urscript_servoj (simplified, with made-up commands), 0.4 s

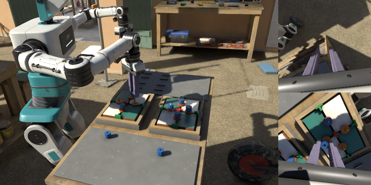R joints 91 37 -84 98 -88 96 -152, 470 -157 109, 0 0 -100, -56 83 0, 24. L joints 104 82 -94 113 95 -98 -6, 377 411 126, 0 0 -100, 60 80 0, 29. Torso joints 365. Camera 556 -1146 659, -6 87 -48, 100 4 -4
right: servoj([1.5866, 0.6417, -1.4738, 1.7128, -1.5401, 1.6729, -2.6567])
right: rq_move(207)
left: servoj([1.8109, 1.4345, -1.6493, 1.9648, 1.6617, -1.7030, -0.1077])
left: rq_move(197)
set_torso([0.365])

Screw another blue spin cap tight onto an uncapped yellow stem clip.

right: servoj([1.5663, 0.6194, -1.4817, 1.7197, -1.5608, 1.6528, -2.7802])
right: rq_move(255)
